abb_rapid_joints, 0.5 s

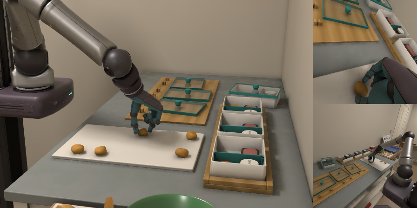R joints 65 44 46 97 2 43 -73, 497 -159 882, -12 0 -99, 73 68 -9, 17, tips 16 24 125, 15 69 125, 6 43 74, -10 41 66, -22 39 59. Torso joints 630. Base. Camera 790 -1297 1322, -21 93 -30, 98 22 0
MoveAbsJ [65.5,44.3,46.2,97.2,2.2,42.8,-73.1], vmax, fine, tool0;
g_MoveTo 17.4;
Set_thumb [15.7,23.8,124.7];
Set_index [15.3,69.2,125.5];
Set_middle [6.4,43.3,74.2];
Set_ring [-10.2,40.7,65.7];
Set_little [-21.8,39.1,59.2];
Set_torso [630.4];
Set_base [0.0,0.0,0.0];

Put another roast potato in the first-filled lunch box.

MoveAbsJ [65.3,44.9,45.9,97.3,2.0,42.4,-73.3], vmax, fine, tool0;
g_MoveTo 0.3;
Set_thumb [15.7,32.0,123.8];
Set_index [15.5,61.4,124.5];
Set_middle [6.4,43.2,71.1];
Set_ring [-10.2,40.7,62.7];
Set_little [-20.8,39.1,56.2];
Set_base [0.0,-0.2,0.0];
